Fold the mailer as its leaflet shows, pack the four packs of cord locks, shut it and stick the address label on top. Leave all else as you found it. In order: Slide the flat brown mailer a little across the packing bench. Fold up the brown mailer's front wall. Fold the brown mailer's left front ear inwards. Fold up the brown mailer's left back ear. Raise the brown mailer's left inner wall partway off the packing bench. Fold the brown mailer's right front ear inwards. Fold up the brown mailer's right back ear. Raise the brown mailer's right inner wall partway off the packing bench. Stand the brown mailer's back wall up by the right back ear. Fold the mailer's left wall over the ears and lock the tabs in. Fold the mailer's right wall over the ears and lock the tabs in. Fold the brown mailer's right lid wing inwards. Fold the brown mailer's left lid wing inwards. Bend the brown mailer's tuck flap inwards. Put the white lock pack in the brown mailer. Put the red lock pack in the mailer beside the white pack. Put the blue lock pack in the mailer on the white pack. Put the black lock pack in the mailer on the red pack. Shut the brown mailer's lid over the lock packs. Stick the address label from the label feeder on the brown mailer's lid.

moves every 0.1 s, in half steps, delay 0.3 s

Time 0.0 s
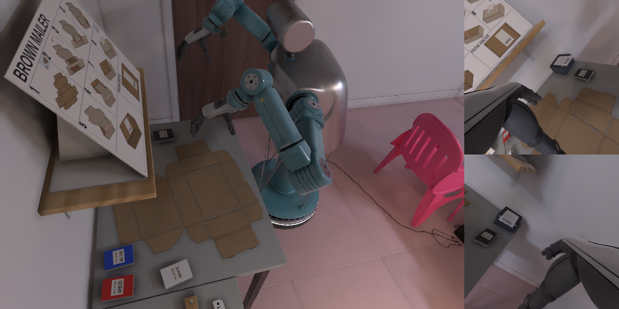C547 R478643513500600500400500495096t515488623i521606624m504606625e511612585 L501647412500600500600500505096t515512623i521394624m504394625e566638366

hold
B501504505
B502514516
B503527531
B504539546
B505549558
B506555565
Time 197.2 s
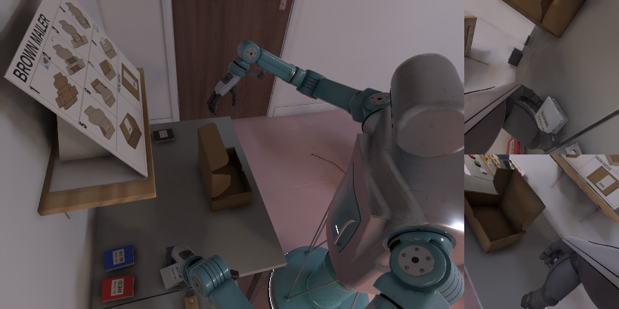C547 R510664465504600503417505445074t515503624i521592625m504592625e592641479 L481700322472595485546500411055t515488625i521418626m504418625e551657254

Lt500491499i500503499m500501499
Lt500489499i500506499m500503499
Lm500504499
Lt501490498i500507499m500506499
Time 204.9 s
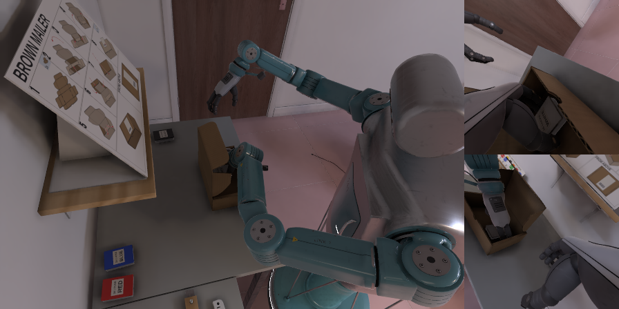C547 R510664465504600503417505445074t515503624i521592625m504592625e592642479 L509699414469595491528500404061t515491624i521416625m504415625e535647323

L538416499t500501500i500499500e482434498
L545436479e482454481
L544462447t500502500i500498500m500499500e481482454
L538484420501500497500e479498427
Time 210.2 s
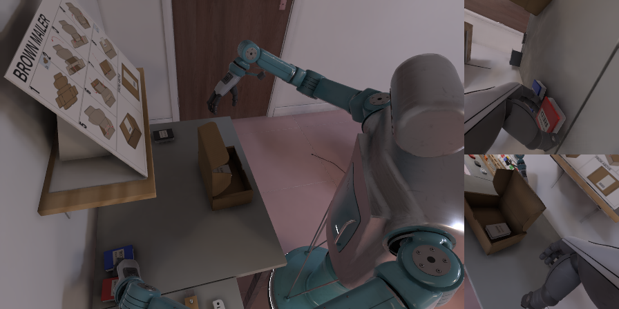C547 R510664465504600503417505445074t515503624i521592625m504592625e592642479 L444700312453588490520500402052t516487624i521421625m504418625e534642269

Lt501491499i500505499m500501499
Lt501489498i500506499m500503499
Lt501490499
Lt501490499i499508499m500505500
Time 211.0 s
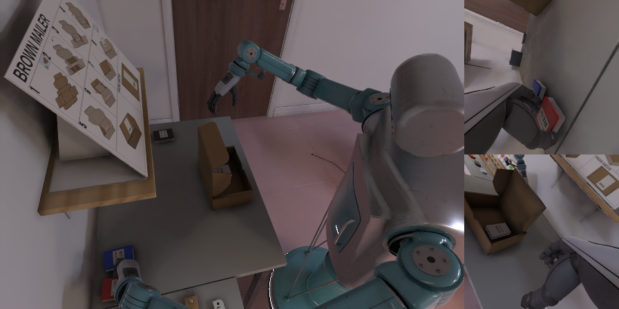C547 R510664465504600503417505445074t515503624i521592625m504592625e592642479 L444700312453588490520500402049t515485624i521422625m504420625e534642269

L500498500
L500486500
L500466500
L500440500
L500424500
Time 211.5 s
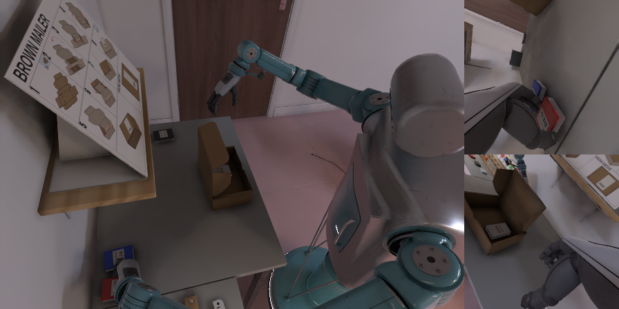C547 R510664465504600503417505445074t515503624i521592625m504592625e592642479 L444700312453588490520500402049t516485624i521423625m504421625e534642269

L500446500
L500480500
hold
hold
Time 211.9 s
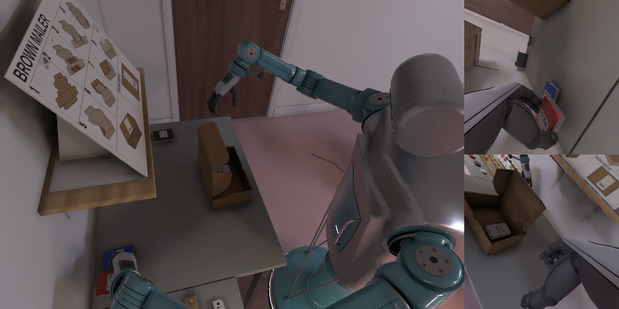C547 R510664465504600503417505445074t515503624i521592625m504592625e592642479 L444687312453588490521500402049t516485624i521423625m504421625e534636266

L537500525
L575498547500498500500
L591494556502496499500e525476448
L589488555e518476463
L583472552501498497500
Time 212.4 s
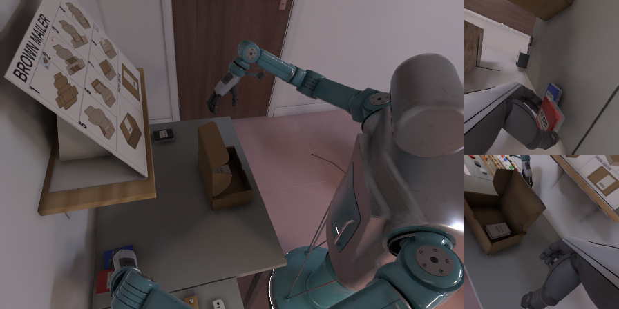C547 R510664465504600503417505445074t515503624i521592625m504592625e592642479 L447686314453588490521500402049t516485624i521423625m504421625e535635263

L581458551
L583462552501498497500t499489499i500507499
L586476553501496497500
L589488555
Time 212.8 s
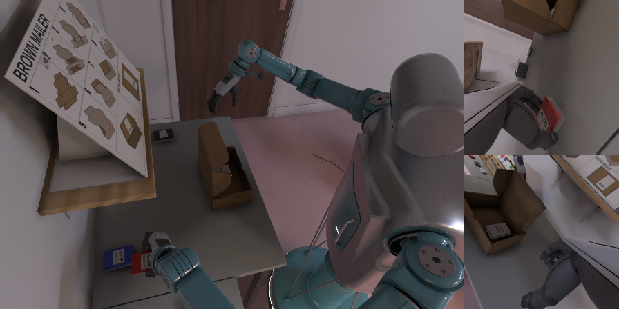C547 R510664465504600503417505445074t515503624i521592625m504592625e592641479 L465683325453588489523500403049t516485624i521423625m504421625e539631255

L589494556501498497500
L590498558501498497500
L590500558501496497500
L591500556
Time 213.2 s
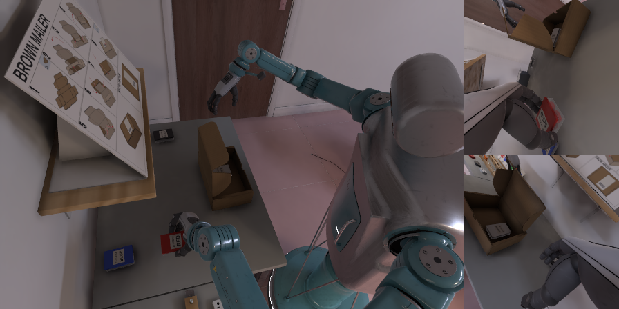C547 R510664465504600503417505445074t515503624i521592625m504592625e592641479 L483677336454588488525500403049t515485624i521423625m504421626e540630253

L591500556499498498500e474510546
L589500556499498498500e470510558
L589500556501498497500e472514568
L592500558501498497500e474518578
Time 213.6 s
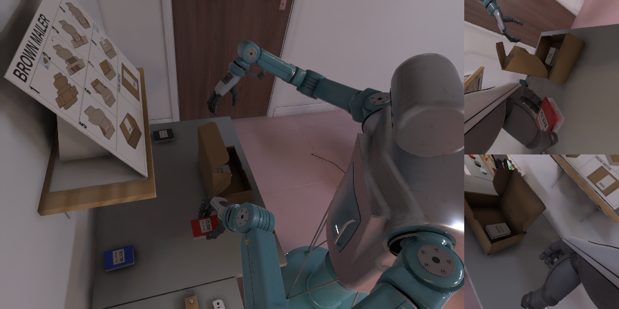C547 R510664465504600503417505445074t515503624i521592625m504592625e592641479 L503677348455589488527501404049t514485624i521423625m504421626e537633259

L587500557499498498500t502489499m500504499e474518591
L567500565499498498500e479516598
L540502573e486512599
L503500584501498502500e490504593
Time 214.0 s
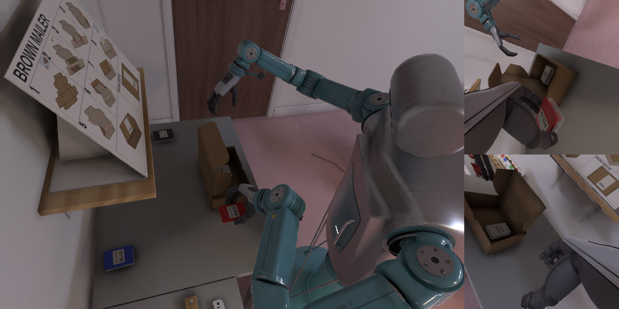C547 R510664465504600503417505445074t515503624i521592625m504592625e592642479 L522677360457589488528500404049t514485624i521423625m504421626e531636273

L475500593499500503500
L460500600499500503500
L459502596500502504500
L457512580
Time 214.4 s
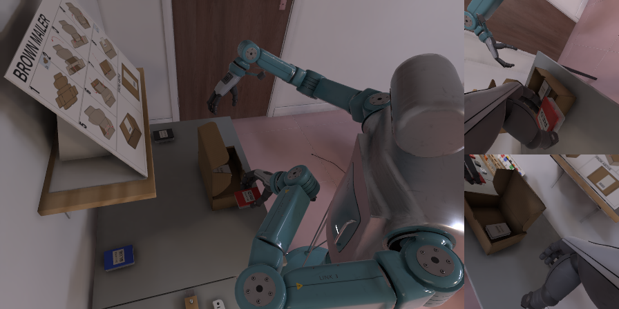C547 R510664465504600503417505445074t515503624i521592625m504592625e592642479 L531677376457589486530500405049t516485624i521423625m504421625e527638293

L454526555
L456548525501500502500
L460564500e505524490
L466574489
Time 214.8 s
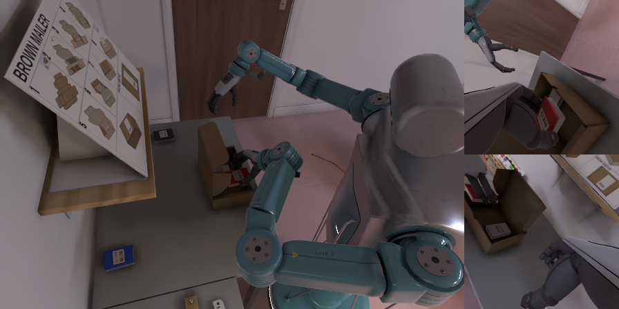C547 R510664465504600503417505445074t515503624i521592625m504592625e592642479 L523678395455588485530499405048t516485624i521423625m504421625e528638310

L473570491t499489499
L485556495
L495536498
L502516499
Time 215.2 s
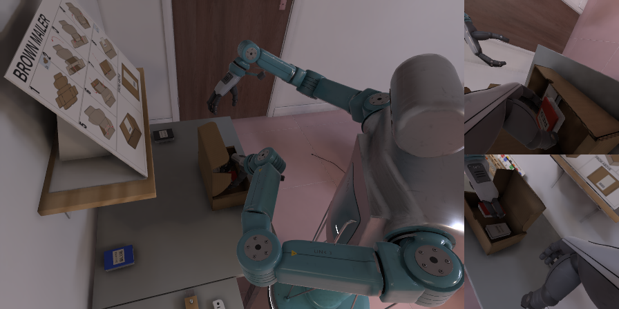C547 R510664465504600503417505445074t515503624i521592625m504592625e592642479 L514690398454588485530500405048t516485624i521423625m504421625e530643310

hold
L500504500
hold
hold
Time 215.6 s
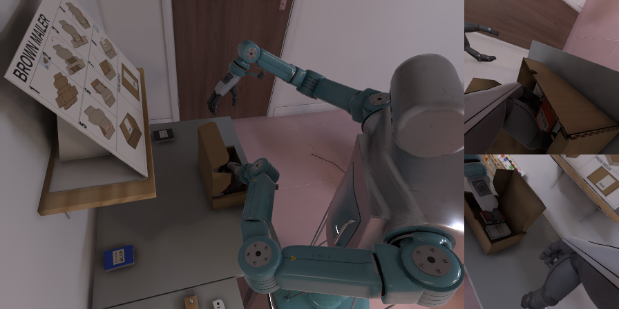C547 R510664465504600503417505445074t515503624i521592625m504592625e592642479 L513698397454588486530500405049t514485624i521423625m504421625e531647309

Lt501492499i500505500m500503499
Lt500497500i500502500m500501500
Lt500501500i500499500m500499500
Lt500501500m500499500
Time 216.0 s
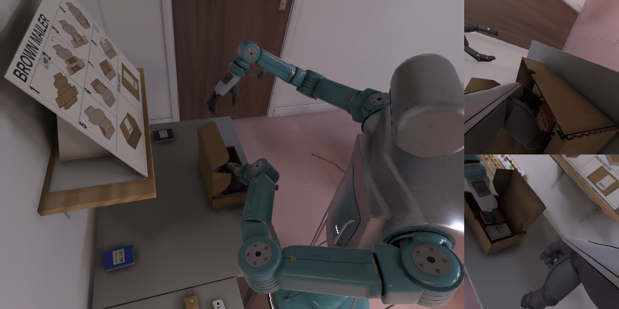C547 R510664465504600503417505445074t515503624i521592625m504592625e592642479 L513699397454588486530500405049t514485624i521423625m504421625e531648309

Lt500502500i500498500m500498500
Lt500502500i500498500m500497500
Lt500505500i500494500m500495500
Lt500504500i500495500m500497500
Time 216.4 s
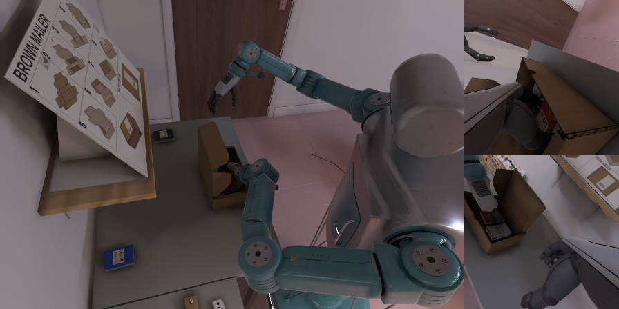C547 R510664465504600503417505445074t515503624i521592625m504592625e592642479 L513699397454588486530500405052t515487624i521421625m504420625e531648309

Lt500502500
hold
Lt501500500
hold
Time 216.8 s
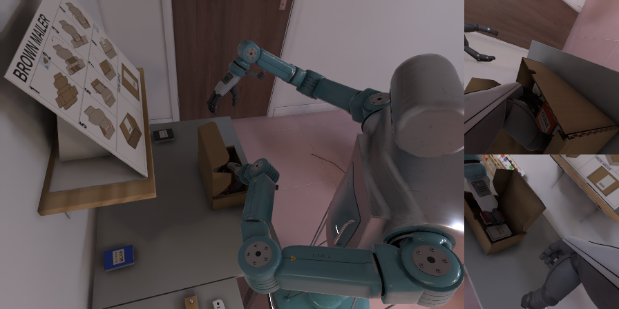C547 R510664465504600503417505445074t515503624i521592625m504592625e592642479 L513699397454588486530500405060t514491625i521416625m504415625e531648309

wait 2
L500496500
L502472499
L507444502
L524422508e489458510
L540414509t500501500i500499500m500499500e490454519
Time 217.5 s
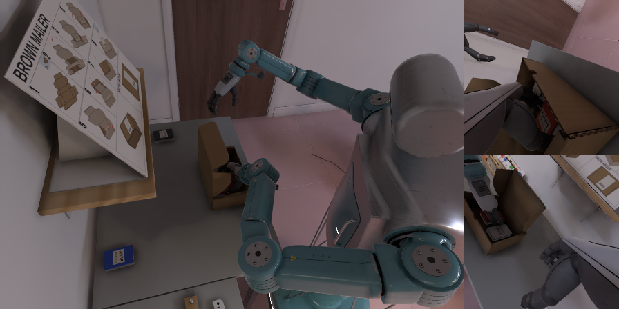C547 R510664465504600503417505445074t515503624i521592625m504592625e592642479 L513698397454588486530500405061t515491625i521416625m504415625e531647309

L550426490e491464503
L550452462t500502500i500497500m500497500e490480480
L545476432501500497500t500502500e492494450
L543492409500500496500t500503500i500497500e494502426
